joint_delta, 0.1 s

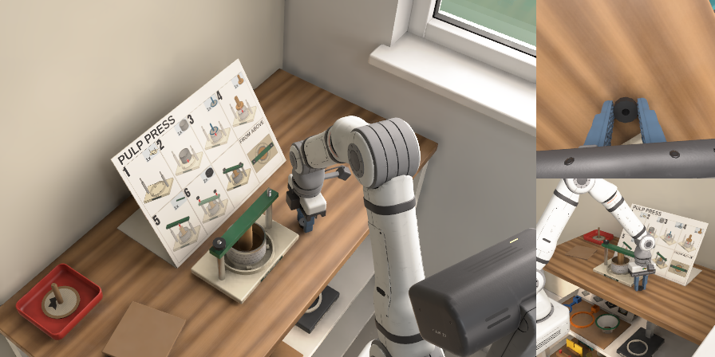R joints 32 24 117 0 40 -91, 448 -245 815, -1 0 -100, -86 51 1, 27. Torso joints 382. Base. Camera -70 598 2061, 40 -54 -74, -80 -60 1

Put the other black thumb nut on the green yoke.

R500493498500509490491 B500500500
